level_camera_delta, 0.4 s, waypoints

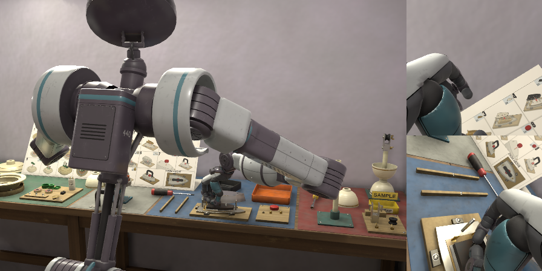R 38 642 1717, 1 100 -1, -55 1 83, 0, tips 24 45 132, 27 70 134, 9 54 92. L -215 335 2043, 9 93 35, -24 36 -90, 39, tips 22 -17 145, 22 -99 147, 9 -54 92. Base. Camera 677, 0 20 98, 100 0 0

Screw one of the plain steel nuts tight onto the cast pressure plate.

R500501496500573500500t500504499i500496499m500500497 L500500499500500499499t500500501i500501500m500500500 B500500500
